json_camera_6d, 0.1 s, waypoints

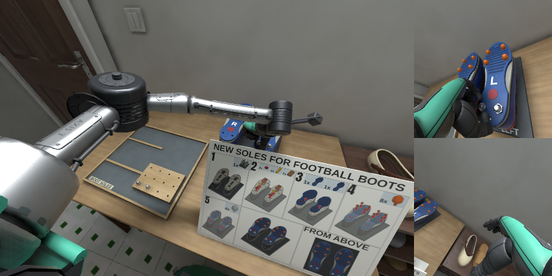R 462 -157 137, 4 71 70, 34 -67 66, 96, tips 15 -12 123, 21 106 124, 4 106 125, -13 107 122, -28 104 102. L 178 22 565, 5 71 70, 7 70 -71, 15, tips 17 -26 106, 17 -68 108, 6 -43 74, -10 -40 66, -22 -39 59. Base. Head 20 39. Camera 554, -4 -71 -71
{"right": {"position": [0.462, -0.157, 0.137], "rotation": [-0.940, -0.214, 0.264, 0.338, -0.670, 0.660], "gripper": 0.096, "thumb": [0.015, -0.012, 0.123], "index": [0.021, 0.106, 0.124], "middle": [0.004, 0.106, 0.125], "ring": [-0.013, 0.107, 0.122], "little": [-0.028, 0.104, 0.102]}, "left": {"position": [0.178, 0.022, 0.565], "rotation": [0.996, -0.087, 0.013, 0.070, 0.698, -0.712], "gripper": 0.015, "thumb": [0.017, -0.026, 0.106], "index": [0.017, -0.068, 0.108], "middle": [0.006, -0.043, 0.074], "ring": [-0.010, -0.040, 0.066], "little": [-0.022, -0.039, 0.059]}, "base": [0.000, 0.000, 0.000], "head": [0.349, 0.681]}

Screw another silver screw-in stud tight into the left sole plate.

{"right": {"position": [0.462, -0.157, 0.137], "rotation": [-0.940, -0.215, 0.265, 0.340, -0.672, 0.658], "gripper": 0.096, "thumb": [0.015, -0.012, 0.123], "index": [0.021, 0.106, 0.124], "middle": [0.004, 0.106, 0.125], "ring": [-0.013, 0.107, 0.122], "little": [-0.028, 0.104, 0.102]}, "left": {"position": [0.178, 0.023, 0.565], "rotation": [0.947, -0.254, 0.195, 0.317, 0.659, -0.683], "gripper": 0.014, "thumb": [0.017, -0.028, 0.106], "index": [0.018, -0.066, 0.108], "middle": [0.006, -0.044, 0.074], "ring": [-0.010, -0.040, 0.066], "little": [-0.021, -0.039, 0.060]}, "base": [0.000, 0.000, 0.001], "head": [0.344, 0.676]}
